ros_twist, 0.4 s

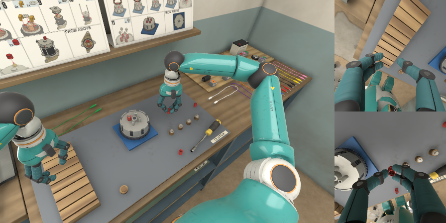R 529 -245 128, -1 -1 -100, -42 -91 1, 6, tips 0 -11 145, 12 13 146, -12 11 147. L 478 207 185, 0 0 -100, 50 -87 0, 30, tips 0 24 145, 12 -23 147, -12 -23 147. Base. Camera 130 133 692, 50 -47 -73, -60 -79 9

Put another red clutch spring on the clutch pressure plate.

right_twist: {linear: {x: 0.101, y: 0.191, z: 0.058}, angular: {x: 0.00, y: 0.00, z: -0.27}}
right_gripper: {position: 0.000}
right_thumb: {thumb_x: 0.000, thumb_y: 0.000, thumb_z: 0.000}
right_index: {index_x: 0.000, index_y: 0.000, index_z: 0.000}
right_middle: {middle_x: 0.000, middle_y: 0.000, middle_z: 0.000}
left_twist: {linear: {x: 0.001, y: 0.002, z: 0.000}, angular: {x: 0.00, y: 0.00, z: 0.00}}
left_gripper: {position: 0.030}
left_thumb: {thumb_x: 0.000, thumb_y: 0.000, thumb_z: 0.000}
left_index: {index_x: 0.000, index_y: 0.000, index_z: 0.000}
left_middle: {middle_x: 0.000, middle_y: 0.000, middle_z: 0.000}
cmd_vel: {linear: {x: 0.000, y: 0.000}, angular: {z: 0.000}}
